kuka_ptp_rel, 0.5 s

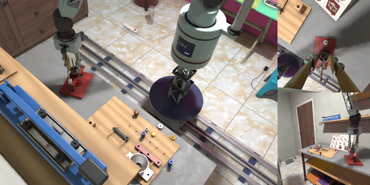R joints 28 52 99 0 30 -54, 740 -383 161, -1 1 -100, 43 -90 -1, 47. Torso joints 273. Camera 1284 482 1262, -49 -34 -80, -65 76 7

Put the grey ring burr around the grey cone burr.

PTP_REL {A1 -0.01, A2 0.18, A3 -0.02, A4 0.00, A5 -0.16, A6 0.00}
GRIP(36.8)
